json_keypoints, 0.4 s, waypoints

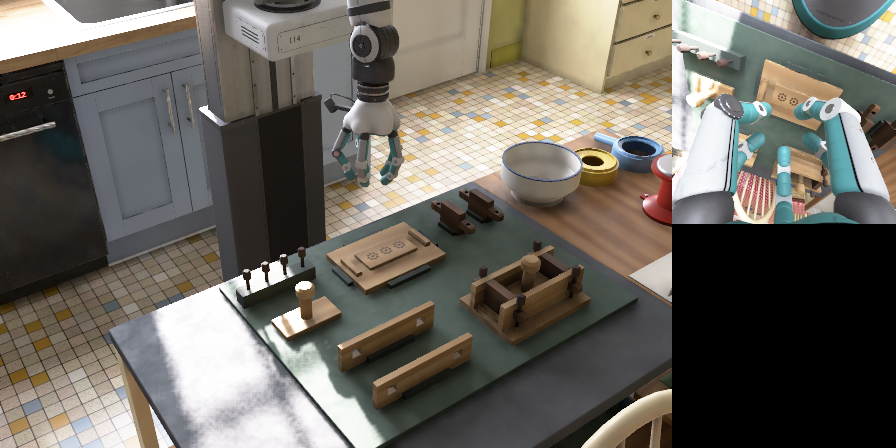R 461 -76 202, 12 -12 -99, 59 80 -3, 52, tips 0 -37 146, 32 -10 146, 19 27 146, -19 27 146, -32 -10 146. Base. Camera 1451 -829 956, -68 46 -57, 57 82 -2
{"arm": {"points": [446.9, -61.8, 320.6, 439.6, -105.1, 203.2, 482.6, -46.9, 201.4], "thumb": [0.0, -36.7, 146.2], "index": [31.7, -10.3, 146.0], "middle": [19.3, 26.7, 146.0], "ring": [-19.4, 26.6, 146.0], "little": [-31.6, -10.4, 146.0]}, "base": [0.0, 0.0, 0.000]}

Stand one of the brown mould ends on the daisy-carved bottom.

{"arm": {"points": [459.6, -16.1, 312.5, 455.3, -39.8, 188.9, 520.1, -2.6, 203.0], "thumb": [0.0, -36.3, 146.9], "index": [34.7, -11.3, 147.0], "middle": [20.7, 29.6, 146.9], "ring": [-20.8, 29.5, 146.9], "little": [-34.7, -11.2, 146.9]}}
